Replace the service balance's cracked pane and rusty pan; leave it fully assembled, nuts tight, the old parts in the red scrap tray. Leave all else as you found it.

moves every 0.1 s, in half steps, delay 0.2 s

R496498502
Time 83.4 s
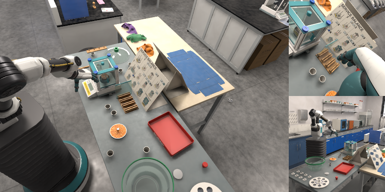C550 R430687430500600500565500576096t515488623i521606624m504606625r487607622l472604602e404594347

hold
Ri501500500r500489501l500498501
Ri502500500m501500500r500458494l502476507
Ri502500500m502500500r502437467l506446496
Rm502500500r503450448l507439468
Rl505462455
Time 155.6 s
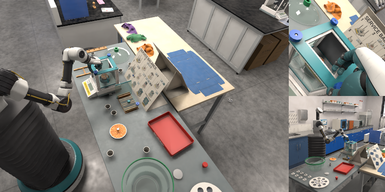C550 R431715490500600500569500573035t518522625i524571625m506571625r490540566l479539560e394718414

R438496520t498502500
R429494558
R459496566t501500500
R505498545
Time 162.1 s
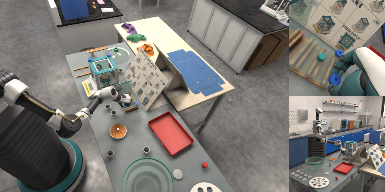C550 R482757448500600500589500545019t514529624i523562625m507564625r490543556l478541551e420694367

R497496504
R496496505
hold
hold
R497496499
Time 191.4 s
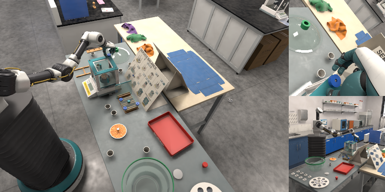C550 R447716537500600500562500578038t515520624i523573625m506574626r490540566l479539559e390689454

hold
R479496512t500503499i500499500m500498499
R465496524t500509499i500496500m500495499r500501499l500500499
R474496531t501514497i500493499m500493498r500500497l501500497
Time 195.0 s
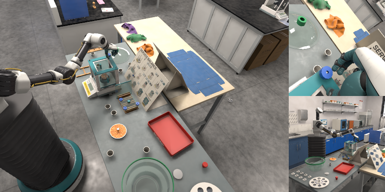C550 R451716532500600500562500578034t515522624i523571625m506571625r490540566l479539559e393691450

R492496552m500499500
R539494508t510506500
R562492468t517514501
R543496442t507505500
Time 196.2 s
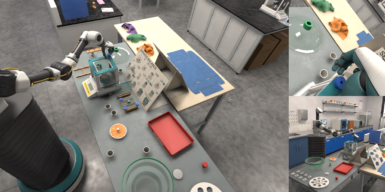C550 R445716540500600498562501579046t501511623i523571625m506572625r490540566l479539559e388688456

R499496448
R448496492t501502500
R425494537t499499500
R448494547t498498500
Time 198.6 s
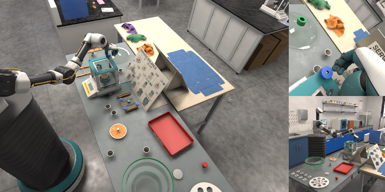C550 R451716532500600500562500578034t515522624i523571625m506571625r490540566l479539559e393691450

R494496551
R548496501
R572496453
R546496434
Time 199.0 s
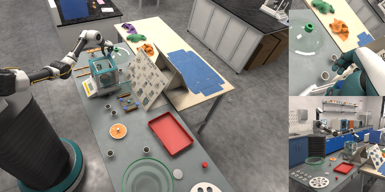C550 R444716542500600499562501579034t515523624i523571625m506572625r490540566l479539559e387687456

R501496444
R445496496
R423494543
R446494564
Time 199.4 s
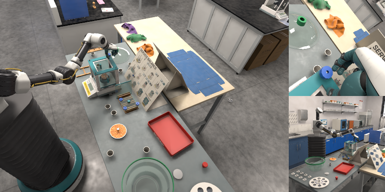C550 R451716532500600500562500578034t515522624i523571625m506571625r490540566l479539559e393691450

R492496552
R548496501
R575494454
R547496433
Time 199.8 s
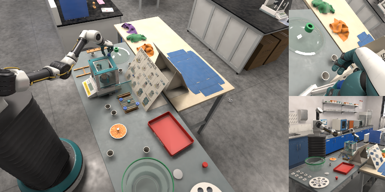C550 R444716542500600499562501579034t515522624i523571625m506572625r490540566l479539559e387687456

R501496444
R443498497
R421494544
R446494564
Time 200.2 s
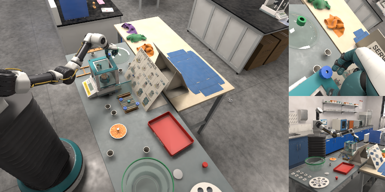C550 R451716532500600500562500578034t515522624i523571625m506571625r490540566l479539559e393691450

R493496550
R548494501
R572496453
R546496434
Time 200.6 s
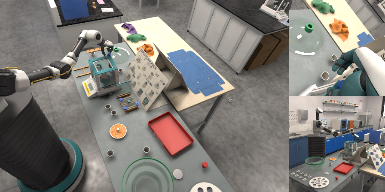C550 R445716541500600499562501579034t515522624i523571625m506572625r490540566l479539559e389685456

R500496445
R443496497
R421496544
R448496563
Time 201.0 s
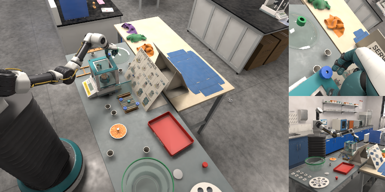C550 R451716532500600500562500578034t515522624i523571625m506571625r490540566l479539559e393691450

R494496551
R548494501
R572494453
R547496433
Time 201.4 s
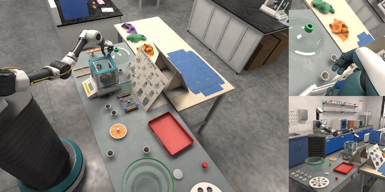C550 R444715542500600499562500579034t515522624i523571625m506572625r490540566l479539559e387687456

R500496445
R443498497
R421496544
R448494563
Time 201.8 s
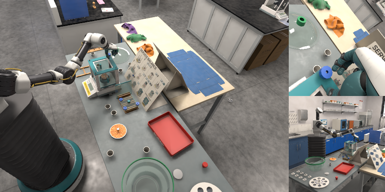C550 R451715532500600500562500578034t515522624i523571625m506571625r490540566l479539559e393691450

R492496552
R548494501
R572496453
R546496434
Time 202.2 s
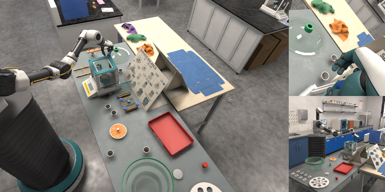C550 R444715542500600499562501579034t515522624i523571625m506572625r490540566l479539559e387687456

R500496447
R443496497
R421496539
R446496548
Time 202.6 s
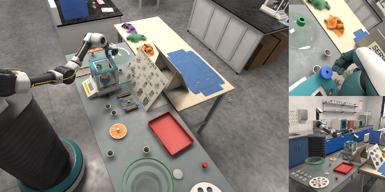C550 R451715532500600500562500578034t515522624i523571625m506571625r490540566l479539559e393691451

R489496526
R524496498
R532494483
R520496482
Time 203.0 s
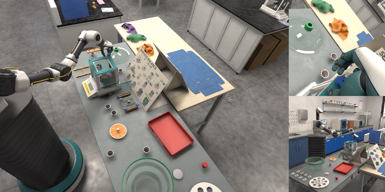C550 R443715539500600499562500579034t515522624i523571625m506572625r490540566l479539559e387690455

hold
hold
hold
hold
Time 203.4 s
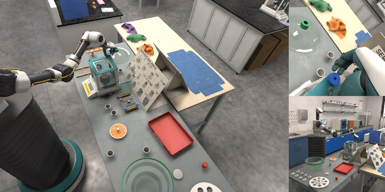C550 R447715536500600500562500578034t515522624i523571625m506571625r490540566l479539559e390689453

hold
R498494496
Rt500505500i500496500m500495500
R498494496
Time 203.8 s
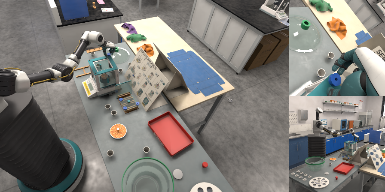C550 R447715537500600500562500579034t515522624i523571625m506571625r490540566l479539559e390689453

Rt500505500i500496500m500495500
Rt500505500i500496500m500495500
Rt500504500i500496500m500495500
Rt500499500i500496500m500494500
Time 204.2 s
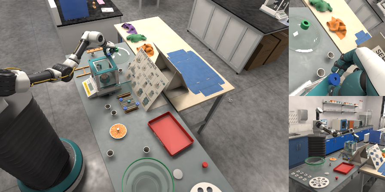C550 R447715537500600500562500579024t515528624i523567625m506566625r490540566l479539559e390689453

Rt501503499i500499500m500498499
Rt501511497i500497499m500496498r500501498l500500499
Rt502518495i499494498m500494496r500500497l501500497
Rt502518495i499493498m500492497r500500497
R497492499i499492498r500500497l501501497
R497482499t501517495r500500497
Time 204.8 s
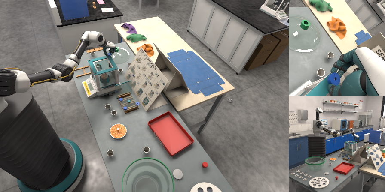C550 R447715536500600500562500578019t515530624i524565625m506563625r490540564l479539558e390689453

R499468498502498499500m499492497r500500497l500500498
R508452489505496497500m499491496r500500497l500500498
R523438476511494496500
R551442451511494499500i498492497m500493497r500501497l500501498
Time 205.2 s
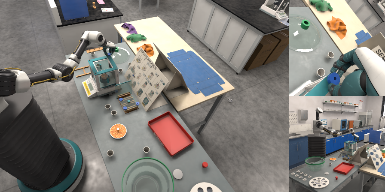C550 R447714536500600499562501579018t515530624i524564625m506563626r490540561l479540555e390689453

R570468432505496502500t501505499l500501498
R586482420504502503500t499491504i501502502m501502503r500500508l500499506
R587496422504508500500t499492504m501501503
R586510425505512497500t499495503i501501502m500500502
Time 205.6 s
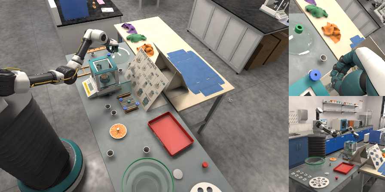C550 R456705529501600505559495581000t516546620i522557623m506554622r490541558l479541552e399690448

R583518427507516496500t500501502i500497501m500497501l500500502
R566518441506514494500i500496500m500496500
R534510467t500504500i500494500m500496500
Ri500494500m500497500
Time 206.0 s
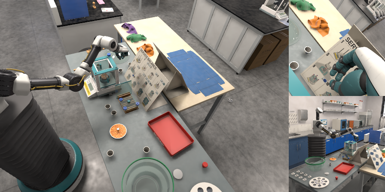C550 R474706515502600509564492576002t515539624i524558626m506555625r490540566l478539559e410692436

Rt500504498i500498499m500499499r500500499
R496496500t500509497i499497498m500497498r500500498l501500499
R491488512t500503498i500502499m500501499r500500499
R480480529498498501500t500490501i500511501m500511501l501500500
